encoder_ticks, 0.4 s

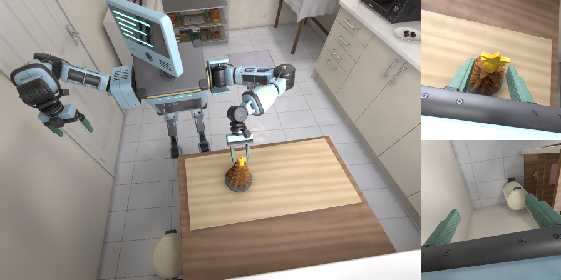R joints 28 126 27 101 130 -102 25, 392 -407 1152, 0 0 -100, 0 100 0, 110. L joints 149 60 -111 127 -117 67 72, 547 260 972, 66 -2 -75, -4 -100 0, 54. Torso joints 343. Base. Camera 973 90 1769, -57 5 -82, 16 99 -5
2367,3480,2361,3197,3532,891,2337,110,3738,2735,785,3497,715,2815,2865,54,343,0,0,2048

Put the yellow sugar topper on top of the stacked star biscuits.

2367,3480,2360,3198,3532,892,2337,110,3756,2775,885,3553,795,2904,2841,94,344,0,0,2048
